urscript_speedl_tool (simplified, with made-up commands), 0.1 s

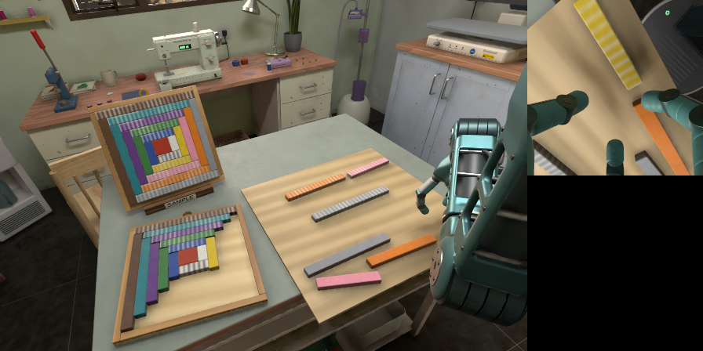R 396 503 492, -1 100 0, -65 -1 -76, 58, tips 0 -38 153, 32 19 153, -32 19 153. Base. Camera 583, -4 60 80, 100 7 0

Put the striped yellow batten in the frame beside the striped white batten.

speedl(in_tool([0.099, -0.117, 0.016, 0.01, 0.00, 0.33]), a=5)
rq_move(155)
set_thumb([0.000, 0.000, 0.000])
set_index([0.000, 0.000, 0.000])
set_middle([0.000, 0.000, 0.000])
set_base([0.000, 0.000, 0.00])
